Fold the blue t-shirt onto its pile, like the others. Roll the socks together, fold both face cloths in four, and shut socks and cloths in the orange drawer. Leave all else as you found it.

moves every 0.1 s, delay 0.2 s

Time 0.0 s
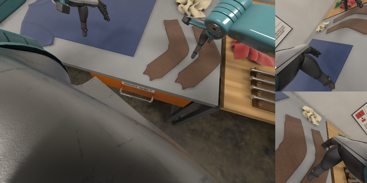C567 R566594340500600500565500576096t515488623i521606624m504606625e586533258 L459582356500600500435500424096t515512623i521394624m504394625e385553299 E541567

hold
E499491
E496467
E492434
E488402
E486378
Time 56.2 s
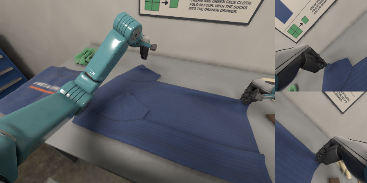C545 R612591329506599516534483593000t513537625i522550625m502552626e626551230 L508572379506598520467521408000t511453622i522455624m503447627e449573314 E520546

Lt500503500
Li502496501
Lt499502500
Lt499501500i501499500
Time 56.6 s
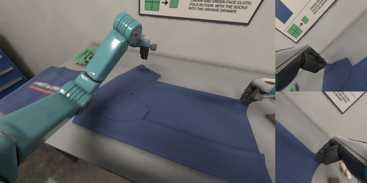C545 R611591329506599516534483593000t513537625i522550625m502552626e626551230 L508572379506598520467521408000t512454621i524452625m503447626e449573314 E520546

L499500500m500501500 B495500500
Li501497501 B483500500
B468500500
R499497497501500500500 B456500501
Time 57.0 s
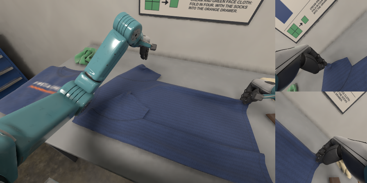C546 R611592329506599516534483593000t513537625i522550625m502552626e626551230 L508572379506598519467520408000t512454621i524454624m503448626e449573314 E520546

B453500501
B459500500
B473500500
B489500500
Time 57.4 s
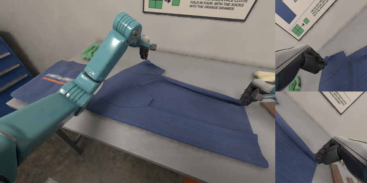C545 R612591329506598517534482592000t513537625i522550625m502552626e627551230 L508572379507598520467521408000t512454621i524453625m503448627e449573314 E520546

hold
hold
hold
hold
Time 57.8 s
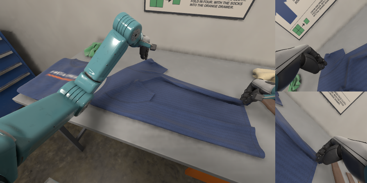C546 R611592329506599516534483593000t513537625i522550625m502552626e626551230 L508572379506598519467520408000t512454621i524453625m503448627e449573314 E520546

hold
hold
L500500499
R500500499 L498500494
R500501498501500500500 L496501489501500500500
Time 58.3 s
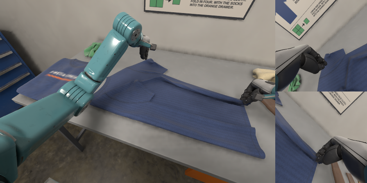C545 R611591329506598516534483593000t513537625i522550625m502552626e627551230 L508572379506598520467521408000t512454621i524453625m503448627e449573314 E520546

R499501497 L494501484502500499500
R499501496502500499500 L493502480502500499500
R499502496 L492504478502500499500
R500503496502500499500 L493505478502500499500i500498500
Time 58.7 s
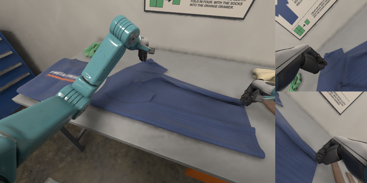C545 R611592328506598518534482592000t513537625i522550625m502552626e627551229 L506572374507597522467523409000t512454621i524452625m503448627e446576313 E520546

R500503497502500499500 L493505479502500499500
R499503497 L493506480
R499502497502500499500 L493506481501500499500
R499502497 L494507482502500499500
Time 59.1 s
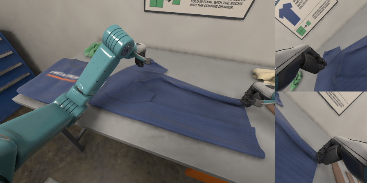C545 R611593327507598520533478592000t513537625i522550625m502552626e627552227 L503574365509596525467527409000t512455621i523454624m503448627e442582309 E520546

R499502497502500500500 L494507483
R499503497 L494508483502500500500
R499503497501500499500 L494510484502500499500
R499502497501500499500 L494512484502500499500
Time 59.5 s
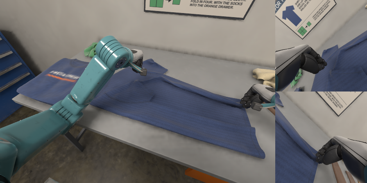C545 R611594326508597523533476591000t513537625i522550625m502552626e628553225 L500577357510595528468530410000t512455621i523454624m503448627e436588304 E520546

R499502498502500499500 L494513485502500499500
R500503498 L495515485502500499500
R500504498501500500500 L495517486502500500500
R499503498501500500500 L495519486502500500500
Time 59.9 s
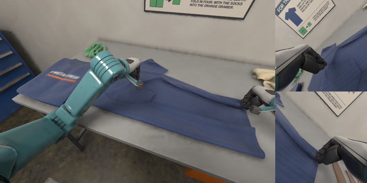C545 R610595325509596525533473591000t513537625i522550625m502552626e628553223 L498583350512594531468534411000t512455621i523454624m503448627e431593298 E520546

R499503498502500499500 L495520487502500499500
R499503498 L495520488502500499500
R500503498 L497516490
L498512493501500500500
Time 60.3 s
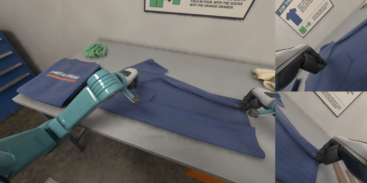C545 R610596324510596527533471590000t513537625i522550625m502552626e628554222 L496590345512593534468536412000t512455621i523454624m503448627e426597292 E520546

hold
hold
hold
R500500500501500500500 Li502497501
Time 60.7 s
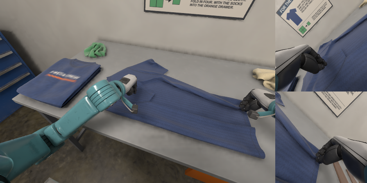C545 R610597324510596527533471590000t513537625i522550625m502552626e628554222 L495594343513593535468538413000t512455621i523454624m503448627e423599287 E520546

Lt499501500
L500501501
Li501497501
hold
hold
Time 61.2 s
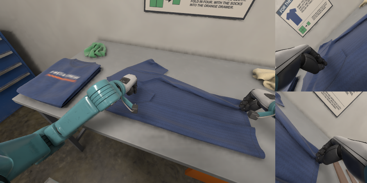C545 R610597324510596528533471590000t513537625i522550625m502552626e628554222 L495594343513593535468537413000t512455621i524453625m503448627e423599287 E520546

hold
Li500498500
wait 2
R499500499 Lt499500500 B501500500
R499500498 B502500500
R499500497 Li501497501 B504500500
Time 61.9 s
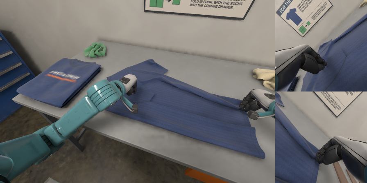C545 R610596324510596528533470590000t513537625i522550625m502552626e628554222 L495594343513593535468537413000t511455621i523454624m503448627e423599287 E520546

R499500495 B505500500
R498500494 B506500500
R498500493 B507500500
R497500492 B508500500
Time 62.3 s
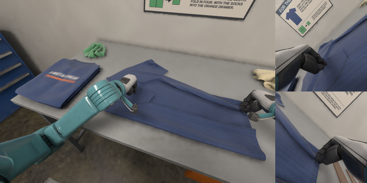C545 R609596322510596528533470590000t513537625i522550625m502552626e629554220 L495594343513593535468537413000t511455621i523453625m503448627e423599287 E520546

R497501491 B509500500
R496501491 B510500500
R497500490 B510500500
R497500490 B510500500
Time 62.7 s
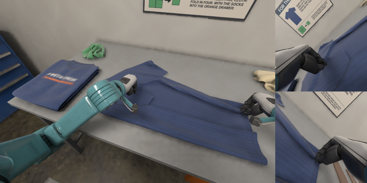C545 R608596319510596528533470590000t513537625i522550625m502552626e629554218 L495594343513593535468537413000t511455621i523453625m503448627e423599286 E520546

R496500490 B510500500
R496500491 B510500500
R497500491 Li500499500 B509500500
R497500491 B509500499
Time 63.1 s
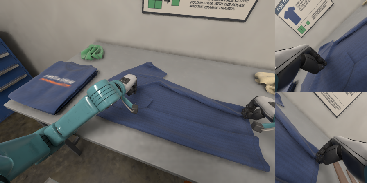C545 R606596314510595528533470590000t513537625i522550625m502552626e629553214 L495594343513593535468537413000t511455621i523453625m503448627e423599286 E520546

R497500492 B508500499
R498500494 B507500500
R498500495 B505500500
R499500496 Li501497501 B504500500
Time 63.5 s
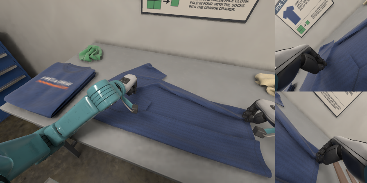C545 R605597311510596528533470590000t513537625i522550625m502552626e630553212 L495594343513593535468537413000t511455621i523454624m503448627e423599287 E520546

R499500497 B503500500
hold
R500500499
hold
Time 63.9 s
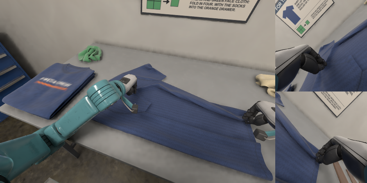C546 R605597309510596528533470590000t513537625i522550625m502552626e630553211 L495594343513593535468537413000t511455621i523454624m503448627e423599287 E520546

hold
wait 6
Li500498501
hold
hold
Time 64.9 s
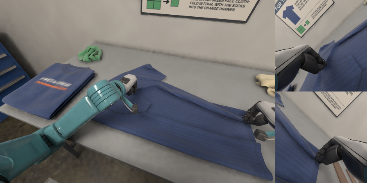C545 R605597309510596528533471590000t513537625i522550625m502552626e630552211 L495594343513593535468537413000t511455621i523453624m503448627e423599287 E520546

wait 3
Lt499501500
hold
Li500501500
hold
L501499502t499502500i500499500m499499500
L504495510498500501500t499511502i501491502m499491501
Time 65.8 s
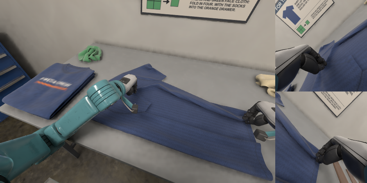C545 R605597309510596528533471590000t513537625i522550625m502552626e630552211 L495594343513593535468537413000t511455621i523453625m503448627e423599287 E520546

L508491520496500501500t499525502i502475503m499481501
L512489529494500502500t500530501i501471502m500478500
L500503501499500500500t501522500i500481499m501485499
L500502501t502511500i498487498m502488499
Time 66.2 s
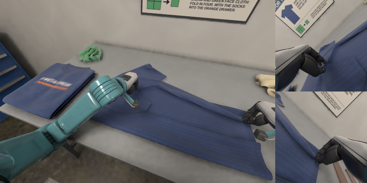C545 R605596309510596528533470590000t513537625i522550625m502552626e630553211 L496593345512593534468536412029t510476623i524434628m502431627e425599289 E520546

Lm501494499
Lt502501500
Lt502499501
Li499500500e496496504
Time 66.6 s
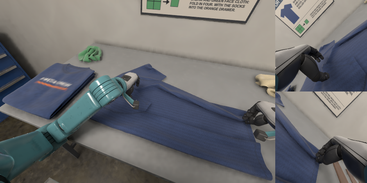C545 R605597309510596528533470590000t513537625i522549625m502552626e630553211 L496594345512594533468535412052t512487623i522421626m503420626e425599289 E520546

Li499500500m501500500e485484514
Le477472523
L500502501t501500500
R500501501
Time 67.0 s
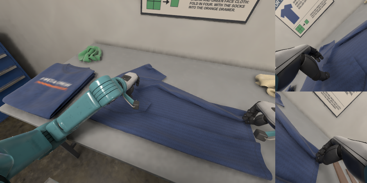C545 R605596309510596528533470590000t513537625i522549625m502552626e630553211 L496594345512593533468535412051t514486624i521421626m504420626e424598290 E520546

Lm500501499
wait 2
R500501501 L500500500t501499500
Re499498500 L500496500e507502494
R500501501e498495500 L500490500e512500489
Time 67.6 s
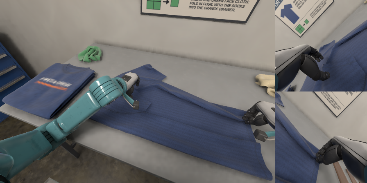C545 R605597309510596528533470590000t513537625i522549625m502552626e630553211 L496594345512594533468535412050t514486624i521421626m504421625e424598290 E520546

Re497492500 L501486500e512496486
Re496490500 L500484499e511491486
Re495489500 L499483500e510489486
Re495489500 L500484500e510488487
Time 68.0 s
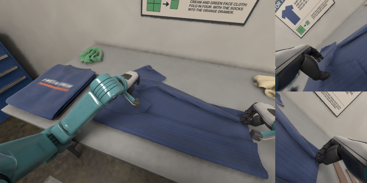C545 R606602312510596528533471590000t513537625i522549625m502552626e630555213 L497593347512594533468535412050t515486624i521421626m504421625e430601287 E520546

Re496491500 L501486500e510490489
R499500500e497493500 L500489501e510493490
R500499500e498495500 L500494501e509497491
Le508501493
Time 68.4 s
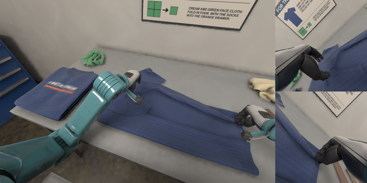C545 R607609315510596528533470590000t513537625i522549625m502552626e629557216 L498594350512594533468535412050t515486624i521421626m504421625e435604285 E520546

hold
hold
hold
hold
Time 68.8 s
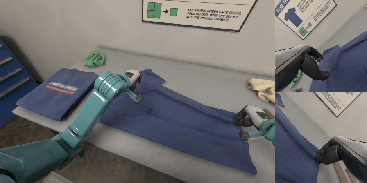C545 R607610315510596528533471590000t513537625i522549625m502551626e629558216 L498594351512594533468535412050t515486624i521421626m504421625e437605284 E520546

R500500500 Le496498503
Le482490513
Le470481523
L500500500e466475527
Le469472526
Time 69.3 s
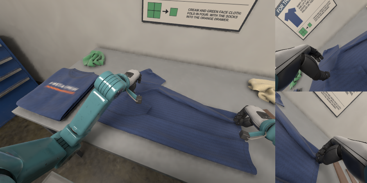C545 R607610315510596528533470590000t513537625i522549625m502551626e629558216 L498594351512594533468535412050t515486624i521421626m504421625e431601289 E520546

Le472469525
Le475467523
Le479467522
Le482466520
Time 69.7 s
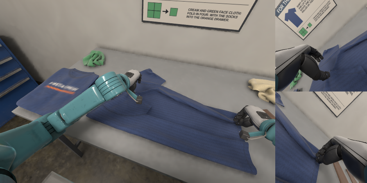C545 R607610315510596528533470590000t513537625i522549625m502551626e629558216 L498594351511593534468536412050t515486624i521421626m504421625e421592297 E520546

Le485466518
Le488466516
L499500500e491468514
Le494480509
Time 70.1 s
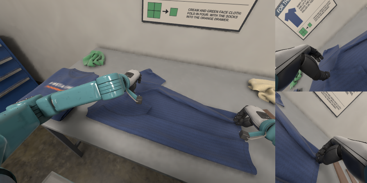C545 R607610315510596528533470590000t513537625i522549625m502551626e629558216 L498594351512593534468536412050t515486624i521421626m504421625e413574307 E520546

hold
hold
L500500500
hold
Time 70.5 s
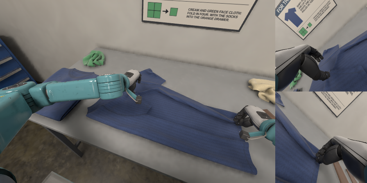C545 R607609315510596528533471590000t513537625i522549625m502551626e629558216 L498594351512594533468535412050t515486624i521421626m504421625e411568310 E520546

L502500503499500500500t500501500i500499499m500499500
R500500501498500501500 L505500512497500501500
R500500501497500501500 L510501522495500502500i500499500
R501499502496500501500 L514502531493500503500
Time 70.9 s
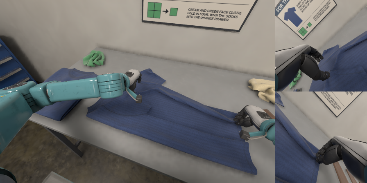C545 R607609315509596527533472590000t513537625i522549625m502551626e629557216 L499594353511594531468533411051t515486624i521420625m504420625e412568310 E520546

R501499502495500502500 L517502537492500503500
R500499502494500502500 L518501539491500503500e529489514
R500500501494500502500 L518502539491500503500e532487513
R501499501495500502500 L517502540491500503500
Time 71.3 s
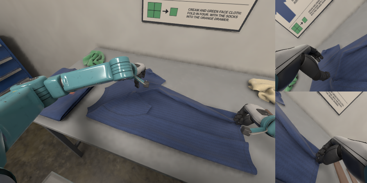C545 R607609315507598520534479592000t513537625i522549625m502551626e629556219 L505595367507598520467521408051t515486624i521420625m504420625e423566316 E520546

R501499502495500502500 L517502540491500503500
R500500502495500502500 L518502540492500503500
R500499502495500502500 L517502537493500503500
R501499501496500501500 L513501528495500502500
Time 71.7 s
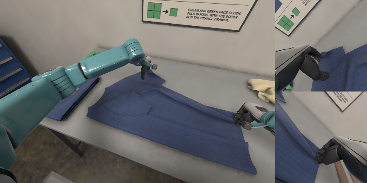C545 R607609316504599512534487593000t513537625i522549625m502551626e629556221 L512597383502600506466506406051t515486624i521420625m504420625e440560320 E520546

L508500518497500501500
R499500500499500500500 L503500509
L501500503500500500500
hold
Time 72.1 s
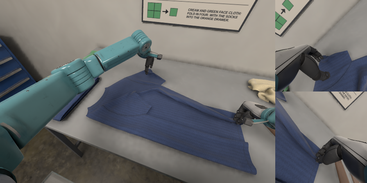C545 R607609316503600509534491593000t513537625i522549625m502551626e628555223 L516597392500600499466500406051t515486624i521420625m504420625e453556321 E520546

hold
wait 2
L499501499
hold
hold
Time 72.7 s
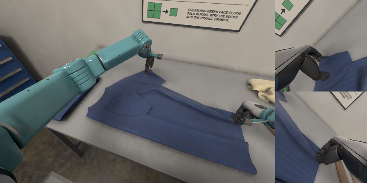C545 R607609316503600508534491594000t513537625i522549625m502551626e628555223 L516597392500600500466500406051t515486624i521420625m504420625e453556321 E520546

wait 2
R499500497 B503500500
R498500494 B506500500
R497500492 B509500500
R496500489 B512500500
